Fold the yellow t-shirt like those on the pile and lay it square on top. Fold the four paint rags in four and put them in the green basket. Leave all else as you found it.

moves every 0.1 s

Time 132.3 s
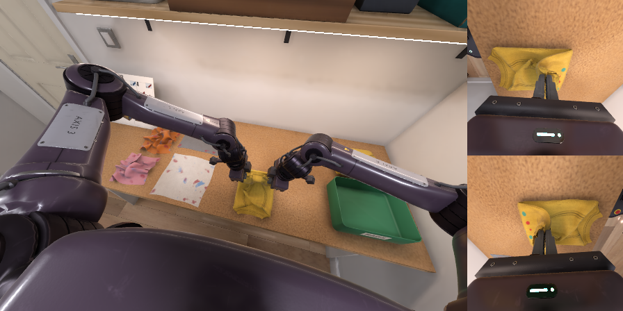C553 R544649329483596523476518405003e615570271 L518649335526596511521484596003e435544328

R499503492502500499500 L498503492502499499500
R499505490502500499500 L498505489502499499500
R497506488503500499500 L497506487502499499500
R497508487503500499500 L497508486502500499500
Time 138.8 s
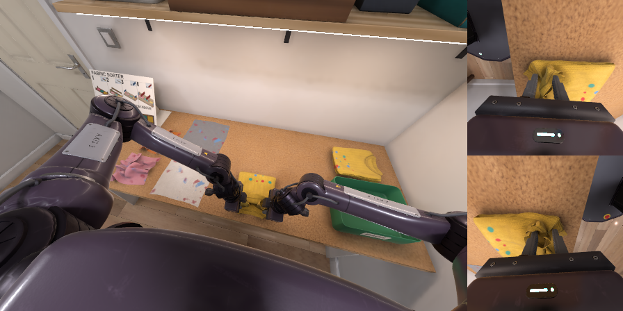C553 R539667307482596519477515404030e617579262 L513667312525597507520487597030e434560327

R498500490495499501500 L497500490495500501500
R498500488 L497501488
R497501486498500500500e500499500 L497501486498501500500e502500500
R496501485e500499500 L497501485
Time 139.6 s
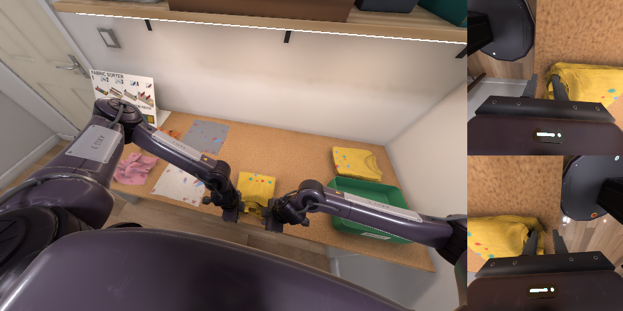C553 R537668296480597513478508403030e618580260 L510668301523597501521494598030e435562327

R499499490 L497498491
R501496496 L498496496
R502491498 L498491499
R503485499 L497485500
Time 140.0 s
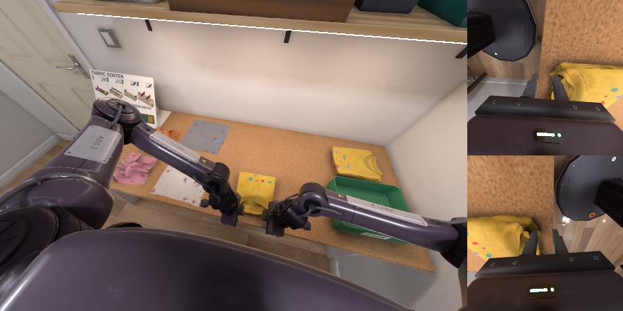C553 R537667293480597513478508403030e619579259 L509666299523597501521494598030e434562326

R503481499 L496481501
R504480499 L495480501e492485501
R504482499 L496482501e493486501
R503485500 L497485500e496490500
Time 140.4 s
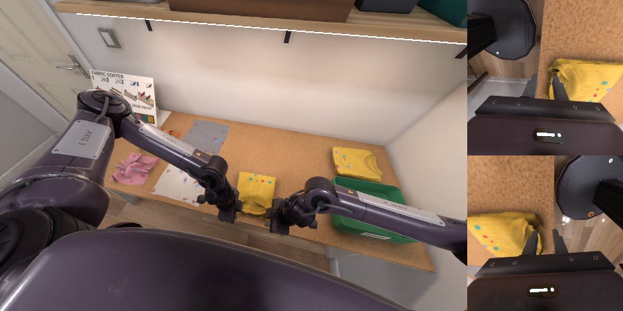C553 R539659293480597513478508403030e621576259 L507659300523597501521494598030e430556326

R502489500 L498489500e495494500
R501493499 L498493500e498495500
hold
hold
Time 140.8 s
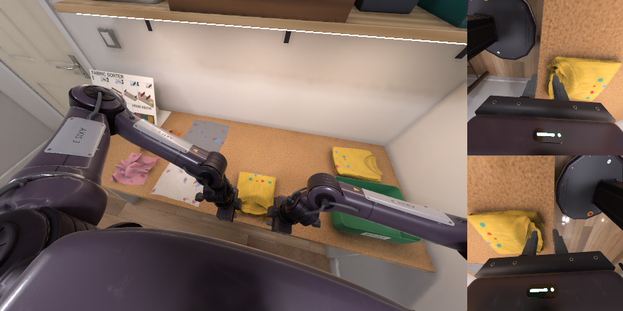C553 R539655293480597513478508403030e622574259 L507655300523597501521494598030e429554326

hold
R501498499 L501499502
R504497499 L503499504500500500494
R507496500 L507498508
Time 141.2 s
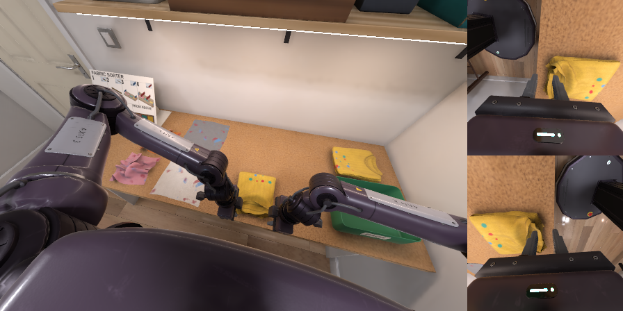C553 R541655293480597513478508403030e622574258 L508655302523597501521494598030e430554327

R510495500500500500503 L510498512500500500486
R514493500 L513497517501501499500
R517492500500501500505 L515497519501501499492
R519493500 L517498521
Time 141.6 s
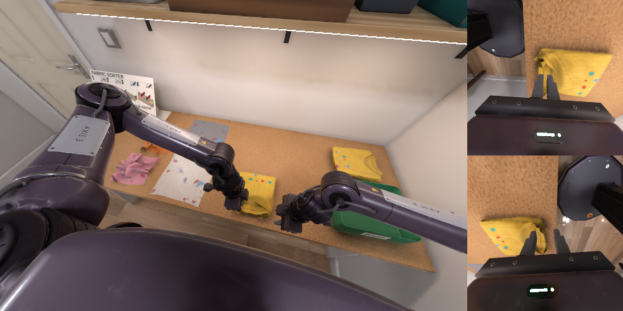C553 R547652294480597513477508403035e626570253 L514654310524597501521493597007e433553327

R519494501 L518499523501500500493e517496504
R516495502 L518499522
R514497503500501500504 L517500521501501500500
R513499503 L517505521
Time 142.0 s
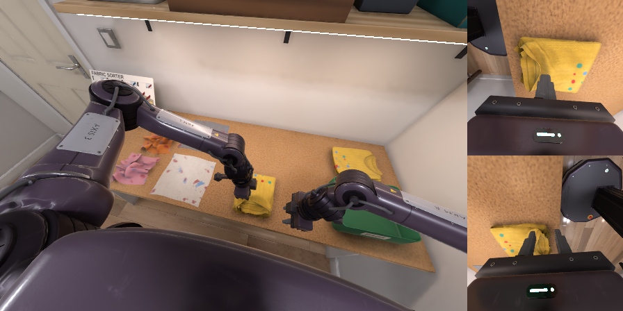C553 R555650295480597513476508403039e629567247 L522655320524597502522493597000e440552329

R511499504 L516510522
R510499504 L514513518
R508500504 L511515512
R506500503 L506517504
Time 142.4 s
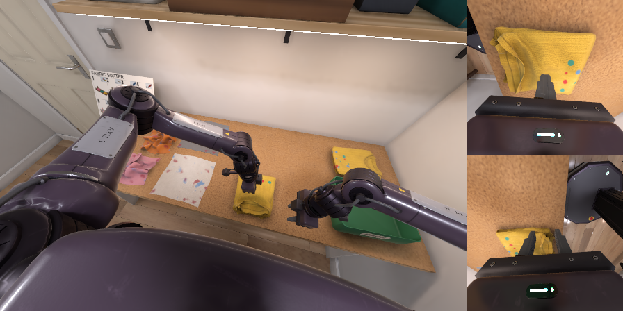C553 R559650297480597513476508403039e630566244 L528660326524597502522493597000e447556329

R504499502500500500504 L501517497
R503499501 L499513494e507507499
R502499501 L499508492
R502500502 L497504490
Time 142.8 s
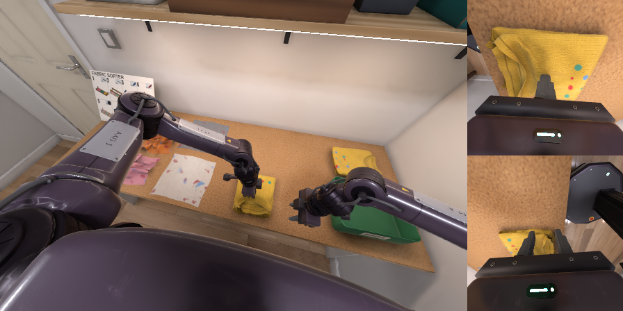C553 R561651298480597513476508403043e630565243 L529667324524597502522492597000e449560329

R501500502 L497501487
R500499502 L496500485
R500499502 L495499483
R500499502 L495499482
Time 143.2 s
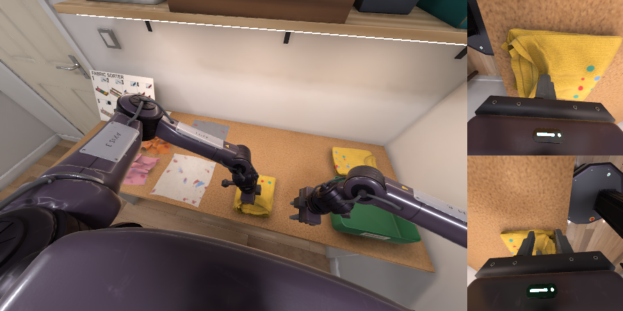C553 R561651299480597513476508403043e630565244 L527667317524597502522492597000e448561329

R501499502 L495500483
R501499502 L495500483
R501499502500500499503 L496500483e502501500
R501500502 L496501482e502502500
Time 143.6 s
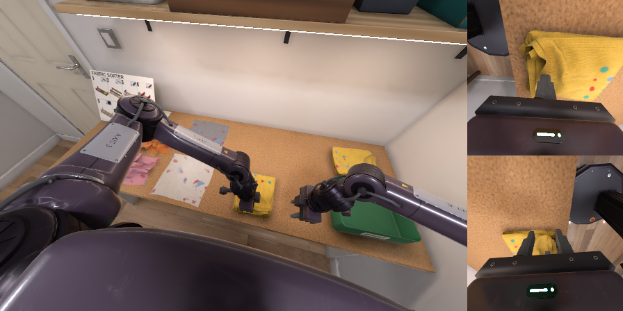C553 R562650300480597513476508403043e630565244 L526667310524597502522492597000e447562329

R501500503500500500500 L496501482e501503500
R500499503 L495501483e501504499
R500499502 L496500486e501501500
R500499503 L496497491e500499500
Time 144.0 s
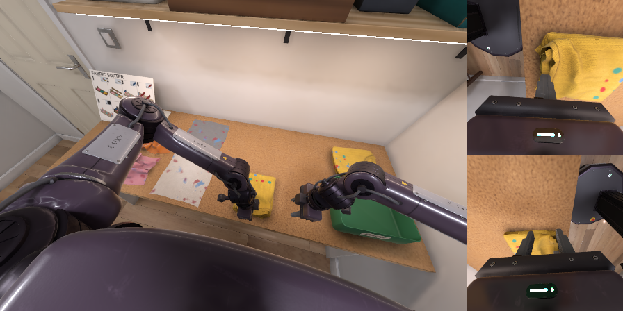C553 R563650302480597513476508403046e630565245 L524667304524597502522492597000e448563328

R500499504 L496493495
R499499504 L493487498
R498499504 L491481500
R497499503 L491480501
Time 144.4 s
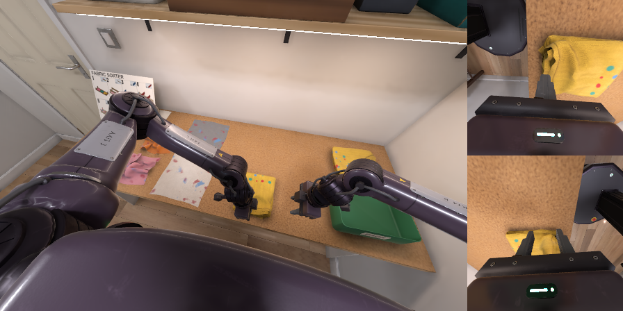C553 R563650304480597513476508403046e630565246 L521661303524597502522492597000e444560329

R498499503 L492484500
R499500502 L495489500
L497492500
hold
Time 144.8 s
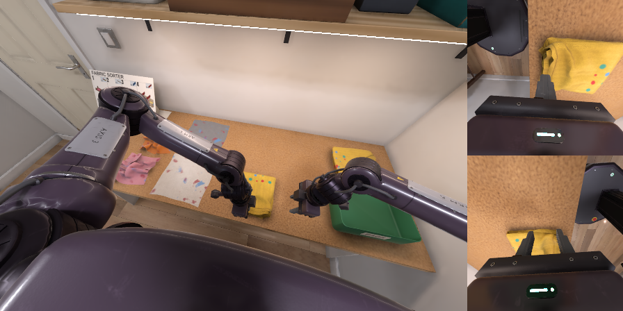C553 R563650305480597513476508403046e629566247 L519656304524597502522492597000e441556329

R499499499
hold
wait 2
R497499500 L497499501500499500500
R494500502 L493498502500498500510
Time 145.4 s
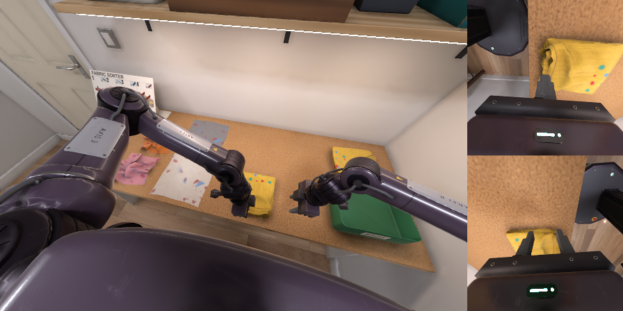C553 R562650305480597513476508403046e629566248 L519656304524597502521492597000e441556329

R490500504 L488497504500496499507
R486500506499500500500e493502517 L483497507500495499509
R481501508e489503523 L477495511501493499500e474492495
R476501510499500500500 L471494513501491499510e468490492
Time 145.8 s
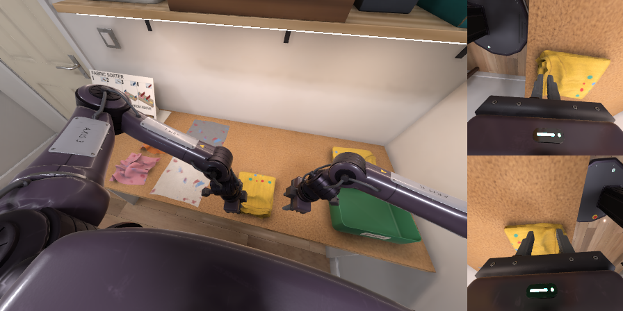C553 R555651308480597511476507403046e626567254 L511655308525597505512491599013e432554327

R472501513499500500500 L467493515500489499500
R470501514499500500500 L464492516500488499505
R470502514499500500500 L463492517501487498500
R470502514499500500500 L462493517501487498505
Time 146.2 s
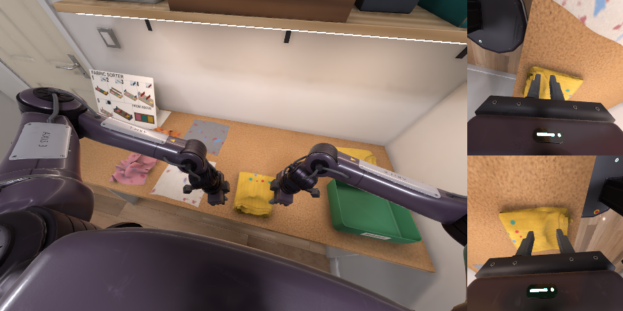C553 R543652315480597509476505403046e618570266 L495651316525596511493491599023e413551319

R469501514498500500500 L463492517500488499500e461492474
R470501514 L464492517500488499505e466492472
R471502514499500500500 L464492518500487499500
R471502513499499500500 L464493517500488499505
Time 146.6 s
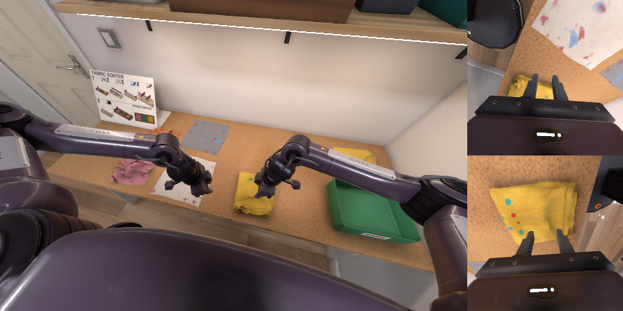C553 R529653322480598507477502403046e607573278 L479648324525596515474492596033e396549305

R473501512499499500500 L467493515501489499500
R476501511499500500500 L471493513501490499500
R481501509 L477494510500492500500
R487500506 L483496508500494500503
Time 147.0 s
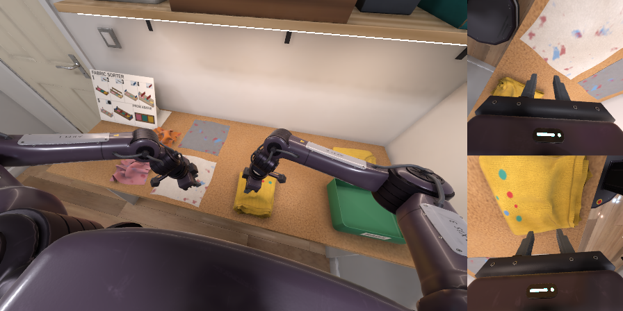C553 R520654327480598505477501403046e597574285 L467646330524595519461492592036e388549293

R492500504 L489497506501496500500
R495500502 L494498503501497500500
R498500500500500500500 L497498501
hold
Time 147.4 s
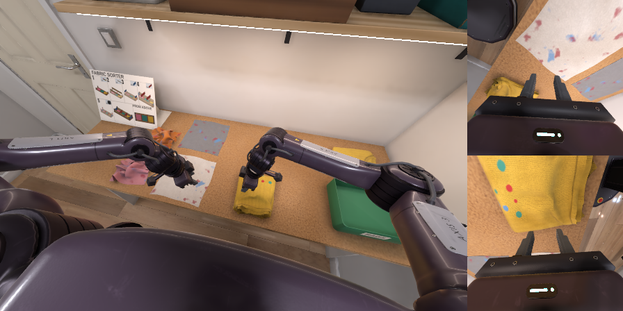C553 R517654328480598505477500403046e593574287 L464645332523595521457491590036e385549289

hold
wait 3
R501499498 L502499498
hold
hold
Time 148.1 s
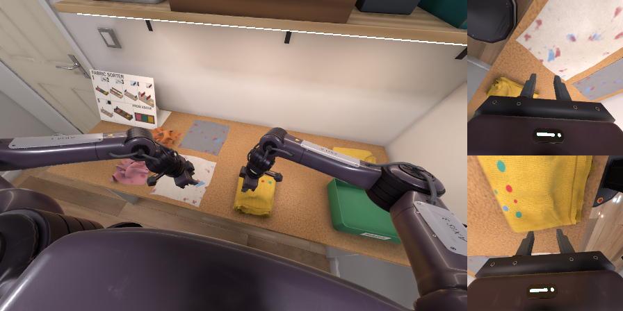C553 R518654328480598505477500403046e594574287 L464645332523595521457491590036e385549289

R501499499
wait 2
B507496500
B518490500
B529485500
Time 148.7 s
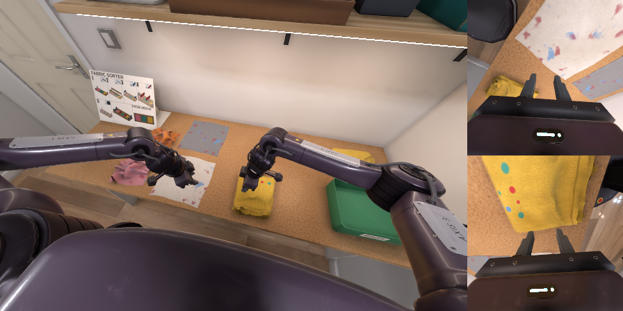C553 R519654329481598506477501403046e596574289 L465645332524595521457491590036e387549292

B536481500
B539479500
B536481500
B528486500
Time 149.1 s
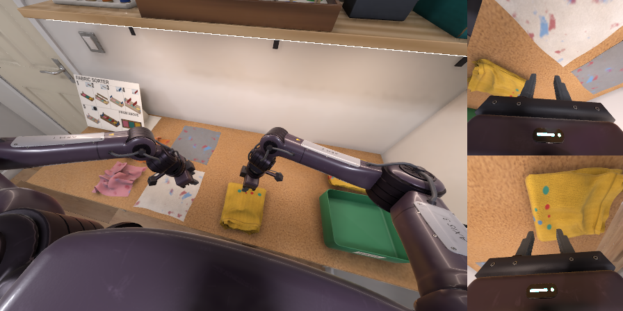C553 R517655328480598505477500403046e593574285 L464646331523595520457491590036e384549289

B516492500
hold
R498498496500500500500
hold
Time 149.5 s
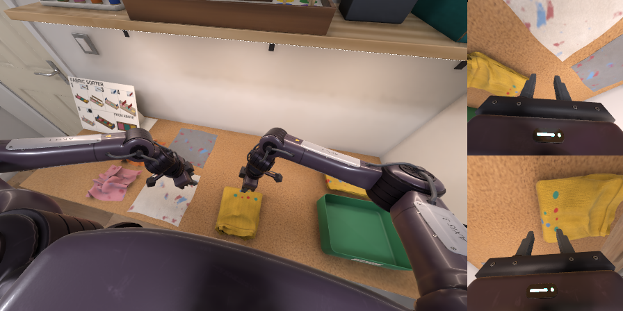C553 R517654327480598505477500403046e594574286 L464645331523595521457491590036e385549288

hold
hold
hold
hold
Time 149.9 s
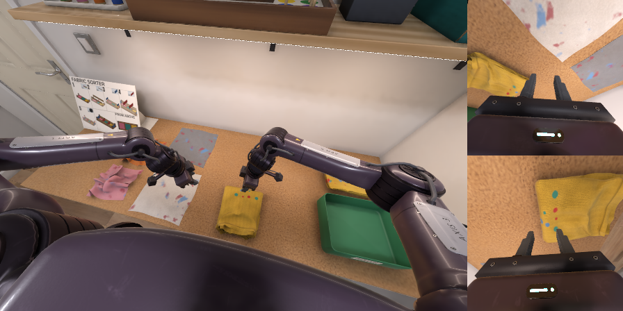C553 R518654328480598505477500403046e594574286 L464645332523595520457491590036e385549289

hold
hold
hold
R501502500499500500500
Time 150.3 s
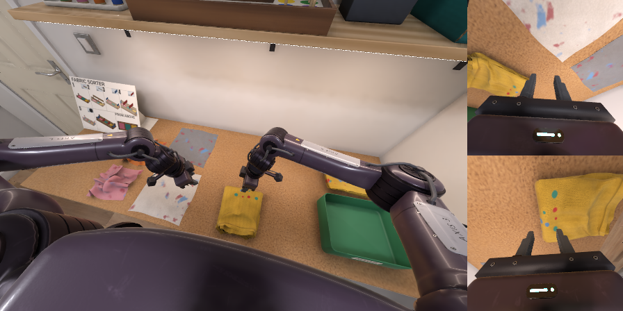C553 R518654328480598505477500403046e594574287 L464645332523595521457491590036e386549289

R501505500498500501500
R501509499497500501500
R501513500495500501497
R501515500493500502500
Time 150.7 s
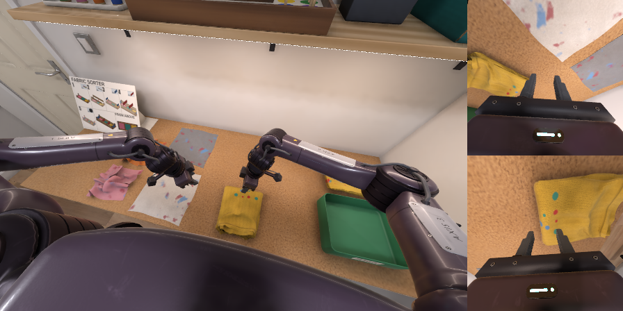C553 R518657328479598501477496403046e592576287 L464645332523595521457491590036e385549289

R501517500492500502500
R501517500493500502500
R500515499495500501500
R501514499
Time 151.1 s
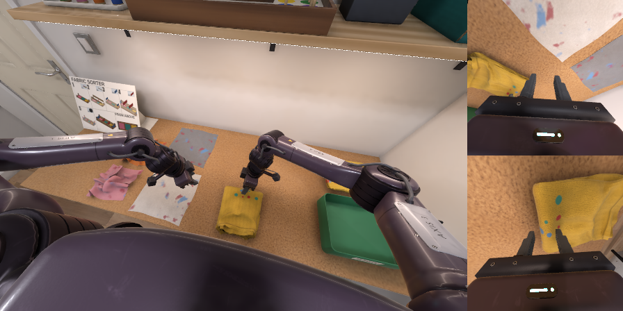C553 R518666329476596489477483404043e586579288 L464645331523595521457491590036e385549289

R501513499
R501511499500500500500
R501510498
R500508499
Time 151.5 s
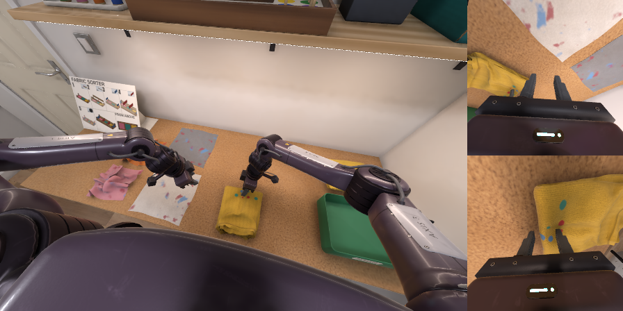C553 R518671329476596488477483404043e584581288 L464645331523595521457491590036e385549289

R500507499
R501505499
R501503499
R501503499
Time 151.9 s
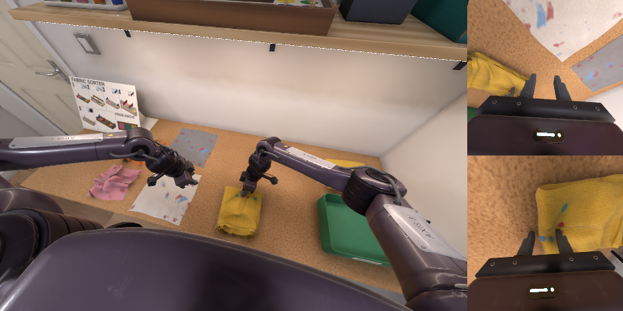C553 R518674329476596488477483404042e584582288 L464645332523595521457491590036e386549290

hold
hold
R501503499500500501494
hold
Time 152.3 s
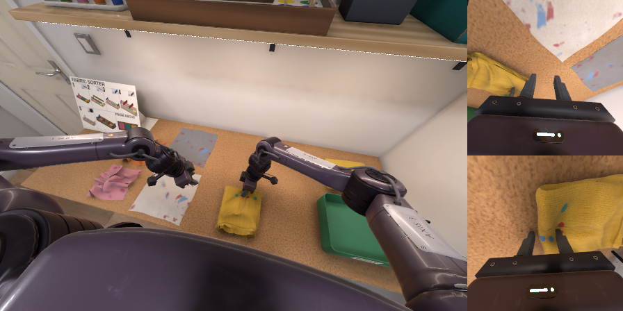C553 R518674329476596489478483404042e584582288 L464645332523595521457491590036e386549290

hold
hold
R501503498499500500500
hold
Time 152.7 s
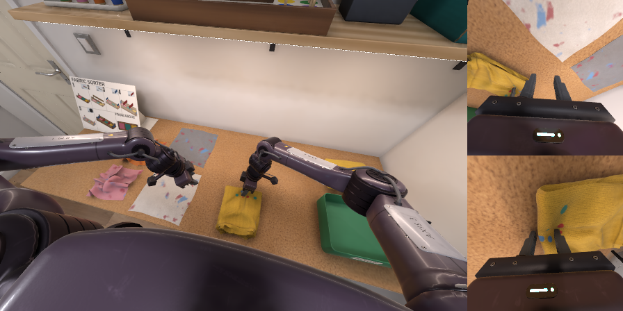C553 R518674329476596489478483404036e584582288 L464645332523595521457491590036e386549290

R500502497499500500494
hold
R500502496500500500493
R500502495
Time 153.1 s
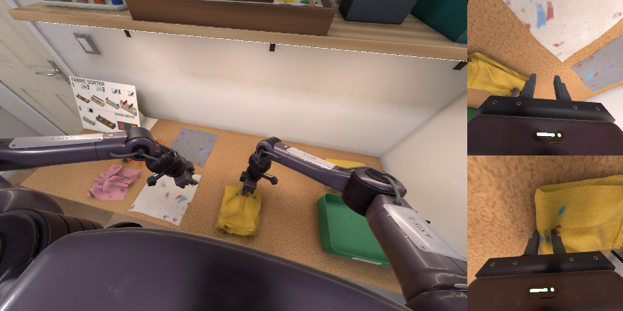C553 R518674329476596489477483404024e584582288 L464645332523595520457491590036e385549289

R500501495500500500494
R500501494
R500500495500500501494
R500501495
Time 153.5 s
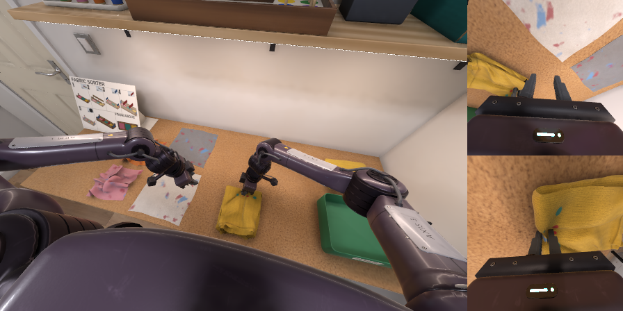C553 R518674327476596489477483404012e585582287 L464645332523595521457491590036e386549289

R500501495500500500496
R500501495
R500501495499500500495
R500501494
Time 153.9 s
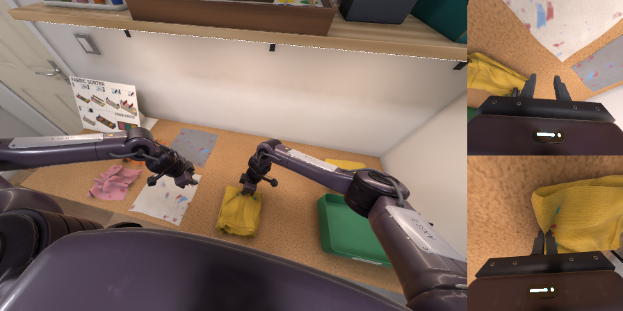C553 R517674326476596488477483404004e585582287 L464645332523595521457491590036e385549289

R499500495500500500500
R500500495
R500501495
hold
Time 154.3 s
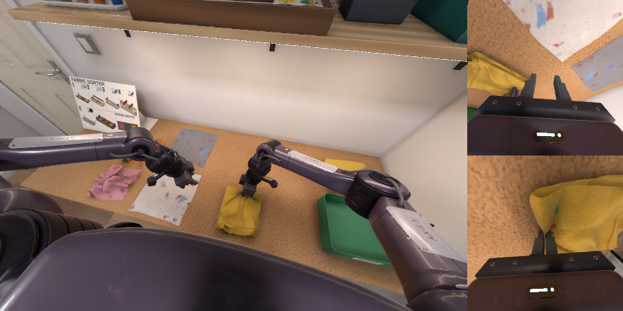C553 R517674325476596489477483404004e586583286 L464645332523595521457491590036e385549289

R501500497
R501500497
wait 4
R501499498
R501497498501500500500
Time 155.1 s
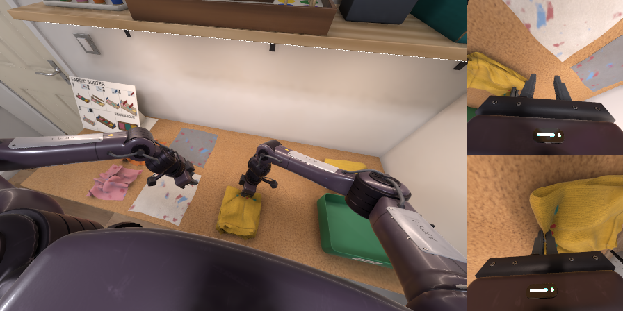C553 R517674325476596489477483404004e586583286 L464645331523595521457491590036e385549289

R501494498502500500500
R501491499503500499500
R501487499503500499500
R501484500504500499500
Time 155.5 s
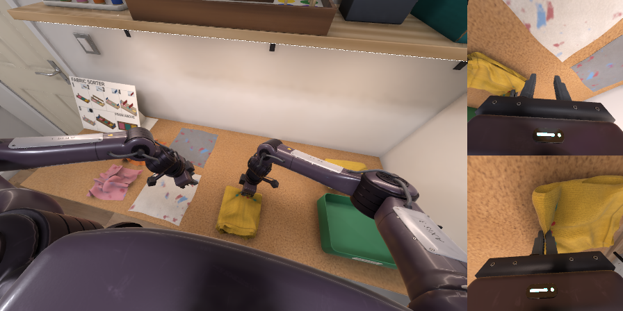C553 R517669325477597493477487403004e588582286 L464645331523595521457491590036e385549289

R501481500505500499500
R501480500506500499500
R501479501506500499500
R502479501506500499500
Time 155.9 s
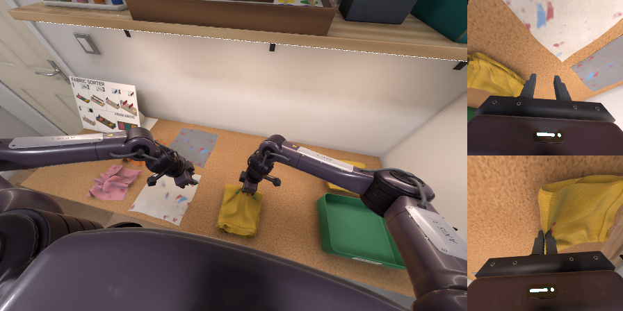C553 R517660325479598501477496403004e592579285 L464645332523595521457491590036e385549289

R502479501506500499500e507488502
R502479501506500499500
R502481500505500498500
R503484500504500499500
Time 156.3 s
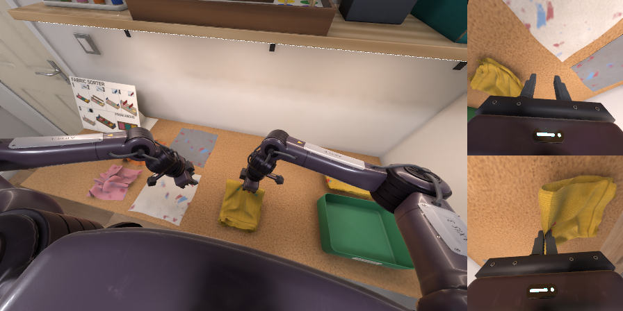C553 R518652326481598509477504403004e596574286 L464645332523595521457491590036e385549289

R502486501504500499500
R502489501503500499500e502490503
R501493499502500500500e501488504
R501496499e501490503
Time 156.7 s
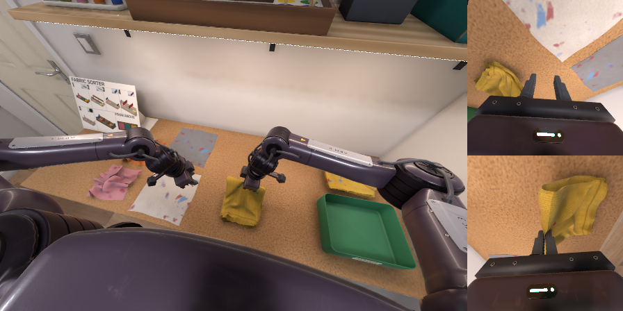C553 R518648327482597513477508403004e597570286 L464645332523595520457491590036e385549289

R501497499501500500500
hold
hold
R501500499
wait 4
R500498499
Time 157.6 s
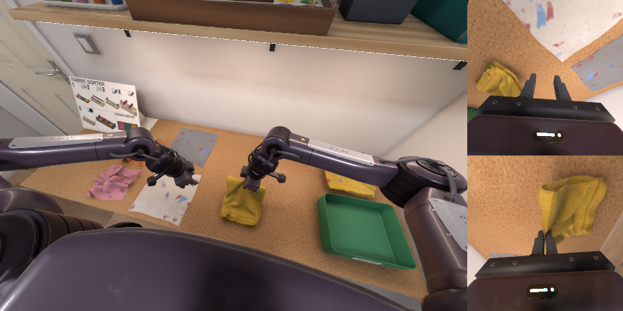C553 R519648327482597513477509403004e597569287 L464645332523595521457491590036e385549289

R501496499
R501493499501500500500
R501491499501501500500
R501488500501502500500e500490503
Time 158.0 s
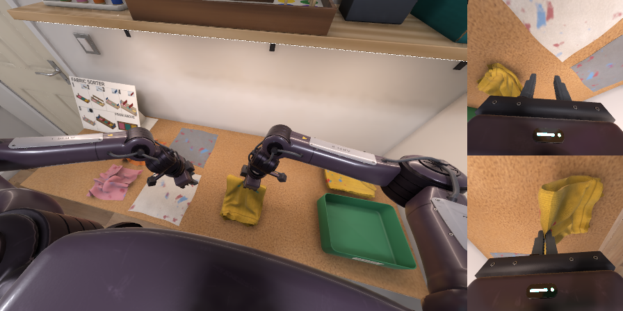C553 R519645327482597514476509403004e598568287 L464645332523595521457491590036e385549289

R502486500502502499500e500482505
R503483501502502499500e501482504
R504481501502502500500e502480503
R505478501502503500500e504477502
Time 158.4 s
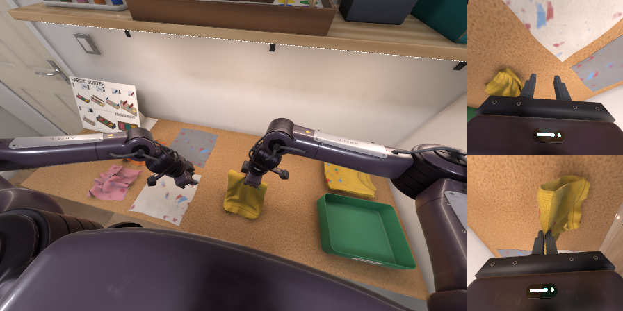C553 R520639327483597517473512404004e599560288 L464646332523595520457491590036e386549289

R506477502502503499500e503475502
R507477502502503499500e503475501
R508478503502503499500e503478500
R509480503503504499500
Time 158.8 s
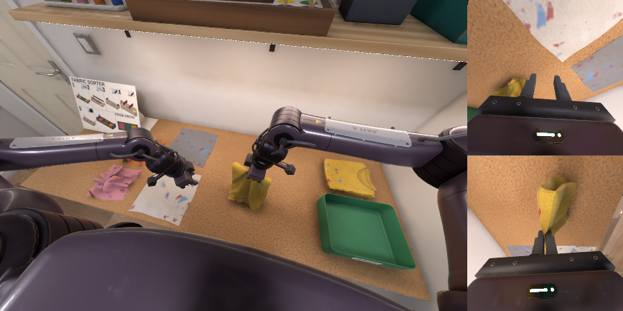C553 R522629329485597520469515406004e600549288 L464646332523595520457491590036e385549289

R509482503503504499500e503484498
R511484504503506498500e500478499
R512486505504509497500e499476499
R513487505505510497500e497478499
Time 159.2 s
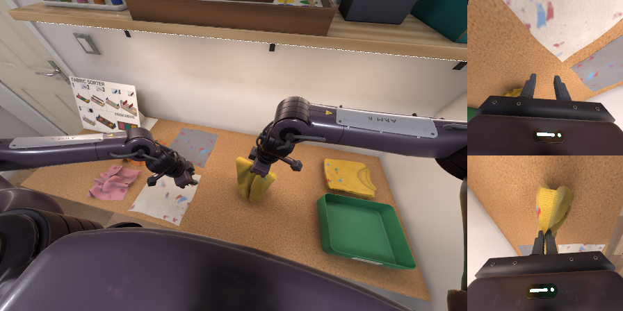C553 R527622331490596526460521411003e601540287 L464645332523595520457491590036e385549289

R515487506505510496500e497481499
R519488507505510496500e497482498
R521489508505510496500e497480497
R522489509504510496500e497478496
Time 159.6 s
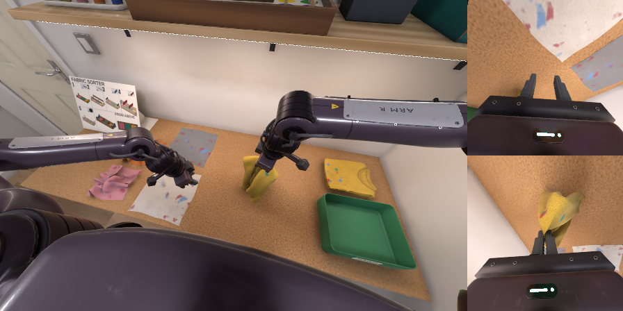C553 R535617335500594534449530419003e600531286 L464645332523595521457491590036e385549289

R523489508504511496500e497479496
R524490508505511496500e499485496
R525491509505510496500e500486495
R527491509505510497500e499484494
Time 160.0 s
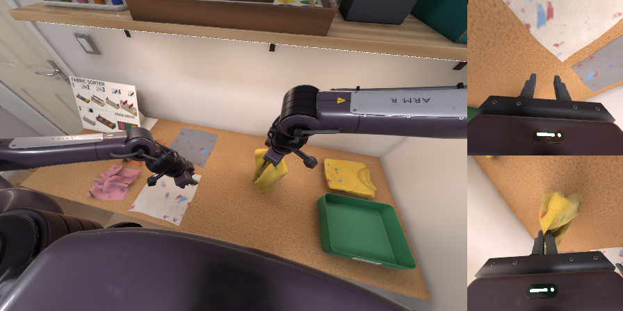C553 R545613339512591539439538430003e600523284 L464645332523595520457491590036e385549289

R527491509505510497500e500488495
R527492508505510496500e500494497
R528494507504510496500e498492497
R528494507504510496500e496488496
